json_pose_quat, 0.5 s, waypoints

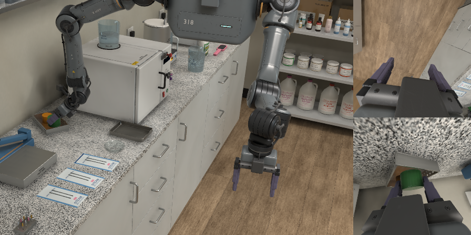R -94 -686 54, -11 -67 -73, 99 -15 -2, 57. L 599 229 319, 0 0 -100, 0 -100 0, 94. Base. Camera 1792 190 1115, -88 -15 -45, -19 98 6
{"right": {"position": [-0.094, -0.686, 0.054], "rotation": [0.233, 0.702, 0.611, -0.282], "gripper": 0.057}, "left": {"position": [0.599, 0.229, 0.319], "rotation": [0.000, 1.000, 0.000, 0.000], "gripper": 0.094}, "base": [0.000, 0.000, 0.000]}

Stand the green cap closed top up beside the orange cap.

{"right": {"position": [-0.094, -0.688, 0.032], "rotation": [0.241, 0.709, 0.598, -0.287], "gripper": 0.053}, "left": {"position": [0.599, 0.229, 0.318]}}
